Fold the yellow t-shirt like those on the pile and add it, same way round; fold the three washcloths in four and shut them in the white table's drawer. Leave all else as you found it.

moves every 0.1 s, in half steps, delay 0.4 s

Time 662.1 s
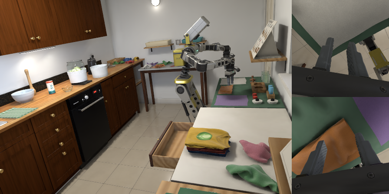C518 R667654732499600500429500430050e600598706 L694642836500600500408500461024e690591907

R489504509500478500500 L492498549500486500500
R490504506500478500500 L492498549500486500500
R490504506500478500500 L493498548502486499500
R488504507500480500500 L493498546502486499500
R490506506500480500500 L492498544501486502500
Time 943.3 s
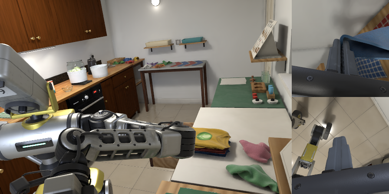C518 R351634334500600503424502435000e286582362 L460579298512547413494588547002e510578382

hold
hold
hold
hold
hold
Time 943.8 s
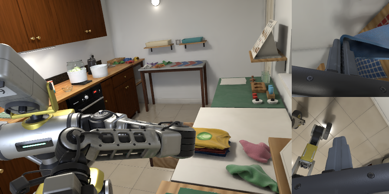C518 R351634334500600503424502435000e286582362 L460579298512547413494588547002e511578382

hold
hold
hold
hold
hold
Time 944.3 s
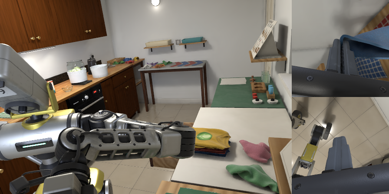C518 R351634334500600503424502435000e286582362 L460579298512547413494588547002e511578382

hold
hold
hold
hold
hold
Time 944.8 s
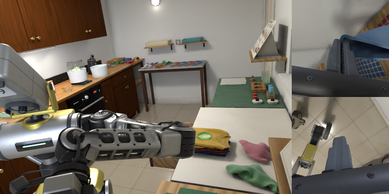C518 R351634334500600503424502435000e286582362 L460579298512547413494588547002e511578382

hold
B497500500
B490500500
B479500500
B468500500
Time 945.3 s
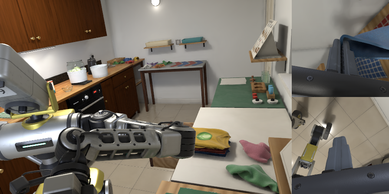C518 R351634334500600503424502435000e286582362 L460579298512547413494588547002e511578382

B457500500
B449500500
B442500501
B438500501
B435500500
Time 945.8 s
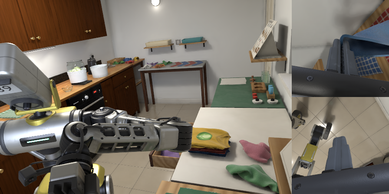C518 R350634344500600503424502435000e285582371 L459579309512547413494588547002e510578390

B434500500
B436500500
B440500501
B445500501
B452500500
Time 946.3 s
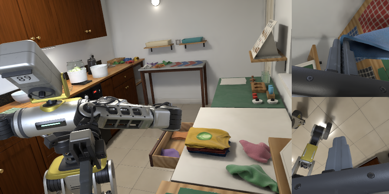C518 R348634378500600503424502435000e282582402 L456579342512547413494588547002e507578422

B461500500
B472500500
B483500500
B493500499
B492500493
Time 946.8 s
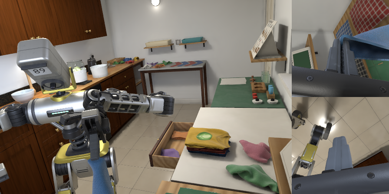C518 R345633408500600503424502435000e279582434 L454579373513547413494588547002e504578454

B481500481
B467501468
L495494508 B455502458
R498498504 B446502450
B440503444
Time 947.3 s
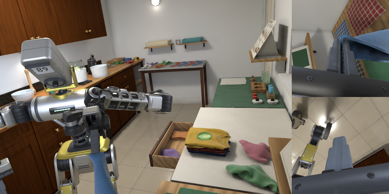C518 R343634416500600503423502436000e278582444 L451579379511548413494588547002e503578463

L498498502 B438503441
B438503441
B442503444
B448503451
B458502459
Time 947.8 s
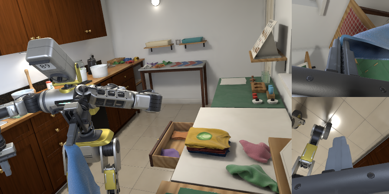C518 R326634453501600503413502451000e268582487 L426579397495547412503588547002e493578468

L503502497 B469501470
B482500482
R501502496 B492500493
L501502498 B492500499
B482500501
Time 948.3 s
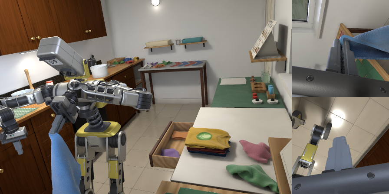C518 R316633494501600502405502468000e265582541 L404578420479547414512588545002e482578478

B469500500
B457500500
B448500499
B442500499
B438500499
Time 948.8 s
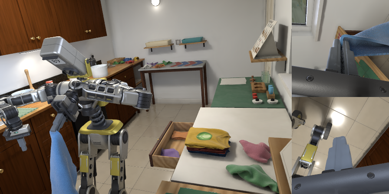C518 R317634502501600503405502470000e267582553 L403579427477547415513588546002e482578483

B435500500
L500500500 B436500500
B439500499
B444500499
B451500500
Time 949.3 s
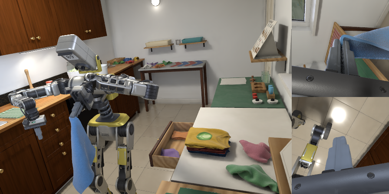C518 R325634528501600503404502470000e276582580 L411579453477547415513588545002e491578510

B460500500
B470500500
B482500500
hold
B499500504
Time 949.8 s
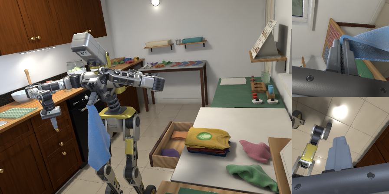C518 R336633561501600503404502471000e286582611 L422579486477547415513588545002e500578541

B499500510
B498500517
B496500524
R501500498 L502500499 B495500532
B494500538
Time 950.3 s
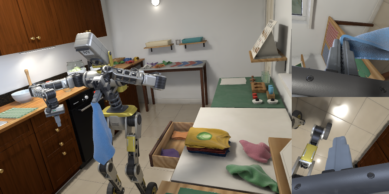C518 R338634567501600503405502470000e289582619 L425579491478547415512588546002e504578549

B494500544
L502500500 B493500549
B493499555
B492499561
B491500565
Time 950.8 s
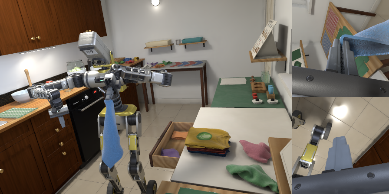C518 R348634561501600503409502459000e292582608 L443579496488547413507588547002e513578561

R502500500 B491500569
L502500502 B490499573
L500500500500498500500 B490499576
B490499579
B489499581
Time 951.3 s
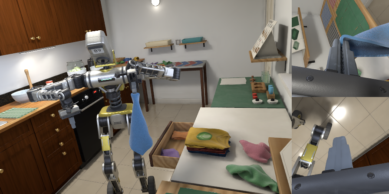C518 R369634552500600503420502440000e303582586 L476579510507547412497588547002e529578588

L502500500 B489499583
B489499583
L499500502499500502500 B489499584
B489500584
B489500583
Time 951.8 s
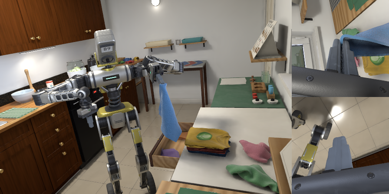C518 R398634548499600503442502419000e325582562 L513579540534547418483588544002e540578629

B489499581
B489499579
B490499577
B491499574
L501500499 B491499570
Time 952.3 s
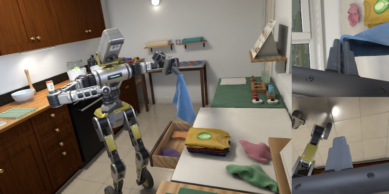C518 R430634554498600503470502405000e356582544 L541579582557547433470588536002e539578676

B491500566
B492500561
B492500556
L499500498 B493499551
B494499545
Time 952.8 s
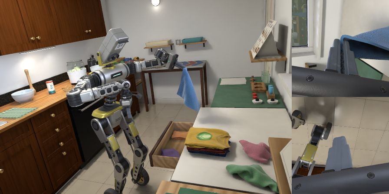C518 R454634566498600502498502400000e387582536 L553579624574547451461588526002e525578715

R499500498 B495500539
L501500497 B496500532
B497500526
B497500519
B498500512
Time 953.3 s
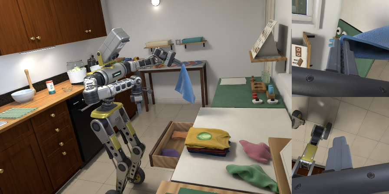C518 R469634579497600501517502402000e410582536 L554579655582547467456588518002e508578740

R497500499 L499500498
hold
hold
hold
hold
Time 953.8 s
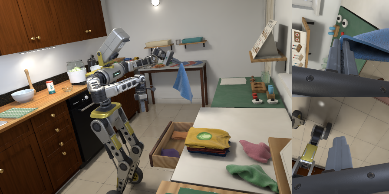C518 R474634585497600501525502403000e419582538 L553579667584547473455588515002e500578749

hold
hold
hold
hold
hold
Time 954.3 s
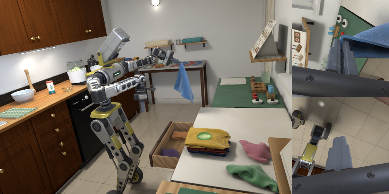C518 R473634585497600501525502403000e419582538 L553579667584547473455588515002e500578749

hold
hold
hold
hold
hold
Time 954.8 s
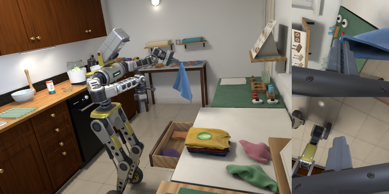C518 R473634585497600501525502403000e419582538 L553579667584547473455588515002e500578749

hold
hold
hold
hold
hold
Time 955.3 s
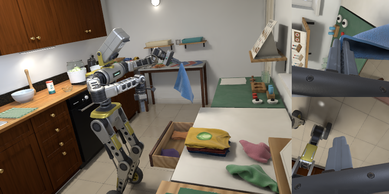C518 R473634585497600501525502403000e419582538 L553579667584547473455588515002e500578749

hold
hold
hold
hold
hold
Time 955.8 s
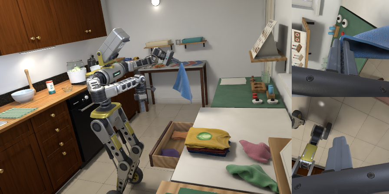C518 R473634585497600501525502403000e419582538 L553579667584547473455588515002e500578749

hold
hold
hold
hold
hold
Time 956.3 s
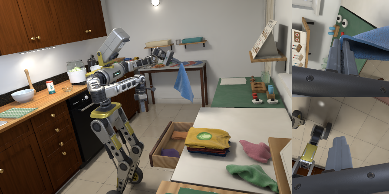C518 R473634585497600501525502403000e419582538 L553579667584547473455588515002e500578749

hold
hold
hold
hold
hold
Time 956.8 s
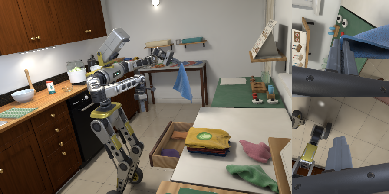C518 R473634585497600501525502403000e419582538 L553579667584547473455588515002e500578749

hold
hold
hold
hold
hold
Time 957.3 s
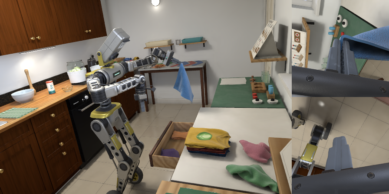C518 R473634585497600501525502403000e419582538 L553579667584547473455588515002e500578749

hold
hold
hold
hold
hold
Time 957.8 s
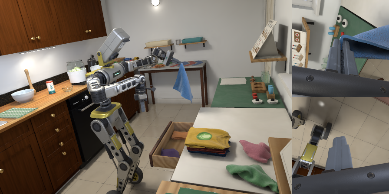C518 R473634585497600501525502403000e419582538 L553579667584547473455588515002e500578749

hold
hold
hold
hold
hold
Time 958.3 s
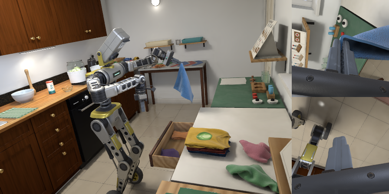C518 R473634585497600501525502403000e419582538 L553579667584547473455588515002e500578749

hold
hold
hold
hold
hold
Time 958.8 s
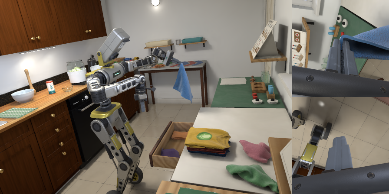C518 R473634585497600501525502403000e419582538 L553579667584547473455588515002e500578749

hold
hold
hold
hold
hold
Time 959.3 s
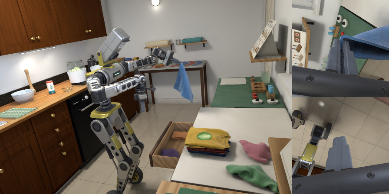C518 R473634585497600501525502403000e419582538 L553579667584547473455588515002e500578749

hold
hold
hold
hold
hold
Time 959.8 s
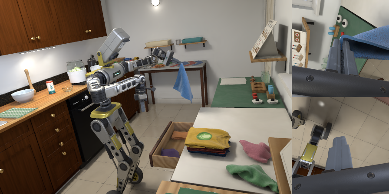C518 R473634585497600501525502403000e419582538 L553579667584547473455588515002e500578749

hold
hold
hold
hold
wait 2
R501512502499498496500
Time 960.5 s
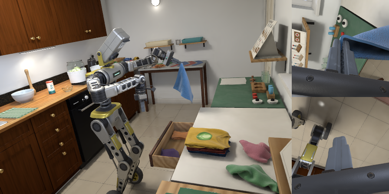C518 R473634585497600501525502403000e419582538 L553579667584547473455588515002e500578749

R502526506495494493500
R501534508495492491500
R502538510497490491500
R502544510494490489500
R503550509493488488500
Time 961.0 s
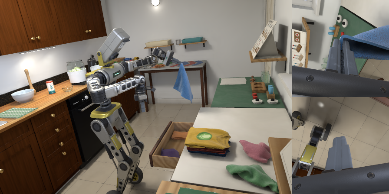C518 R473635585498600501525501403000e419582538 L553579667584547473455588515002e500578749

R504556511492486484500
R502562512491486482500
R502566512491484480500
R504570511489482481500
R505574509486480480500e503532508
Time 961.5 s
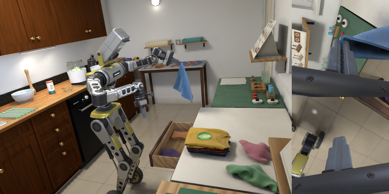C518 R474646587508600496534493406000e419587538 L553579667584547473455588515002e500578749

R507574508485480478500
R511570507483480476500
R514568503481482477500
R518562502481482477500
R519556499482484479500
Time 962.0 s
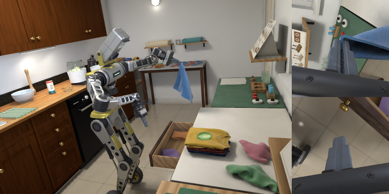C518 R475665590526596488546476414000e419596540 L553579667584547473455588515002e500578749

R520550497485486482500
R519542495487488483500
R518536496489488487500
R516530496490490489500e509516514
R513526495490492491500
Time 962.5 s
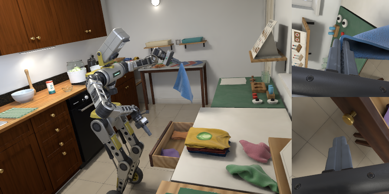C518 R480684591550584478553451431000e421608545 L553579667584547473455588515002e500578749

R512522498493494492500
R506514498496496495500
R502504499
hold
hold
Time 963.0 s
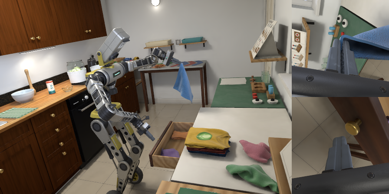C518 R484693590560576475553439441000e422614548 L553579667584547473455588515002e500578749

R504500499
R509500497
R515500495
R515500495
R515498495
R519498493
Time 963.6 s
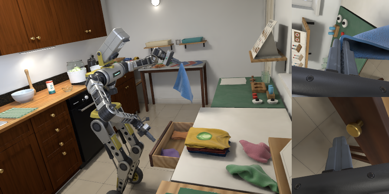C518 R485694590562574475552437442000e422615549 L553579667584547473455588515002e500578749

R523500492
R524500491
R527500488
R531500486
R535500485e518492504
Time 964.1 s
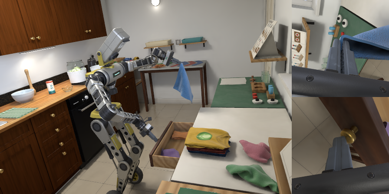C518 R489694588562575475552437442000e424614549 L553579667584547473455588515002e500578749

R537500484e519492506
R541500483e517494506
R541500483e518494508
R543500482
R544498482
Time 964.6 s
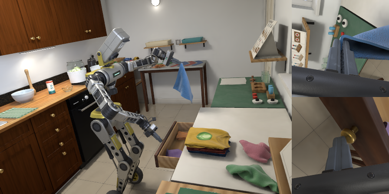C518 R498694585562575475553437442000e427613550 L553579667584547473455588515002e500578749

R544498482
R545498484
R545500484
R543500484
R539500484
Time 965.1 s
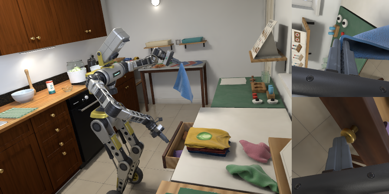C518 R509694580562575475553438442000e432612552 L553579667584547473455588515002e500578749

R537500484
R535498485e520494514
R532498488e517496513
R528498490e515498512
R526500490e513498512
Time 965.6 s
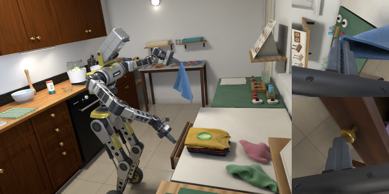C518 R520694576562575475553438442000e437611556 L553579667584547473455588515002e500578749

R523500492e510498511
R521500492e510500511
R517500494e510498509
R515500495
R513500495
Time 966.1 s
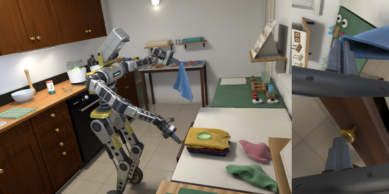C518 R528694572562575475553437442000e442610559 L553579667584547473455588515002e500578749

R511500496
R508500497
hold
hold
hold
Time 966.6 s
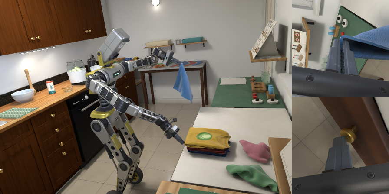C518 R532694571562575475553437442000e445610562 L553579667584547473455588515002e500578749

R494498502501502497500
R487496505
R481496507501502497500
R483494506
R484494508502502499500
R484494508502502499500
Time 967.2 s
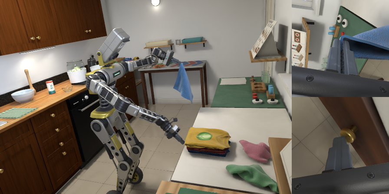C518 R533694571562574475552437442000e445610562 L553579667584547473455588515002e500578749

R480494509501502497500
R480492509501502497500
R480490509503504497500
R481490511
R479488512501502497500
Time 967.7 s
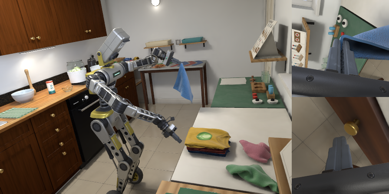C518 R528692573563574475550437440000e441610559 L553579667584547473455588515002e500578749

R477486513503504497500
R475486513503504497500
R476484515503504497500
R476482517503504497500e492492490
R476480517503504497500
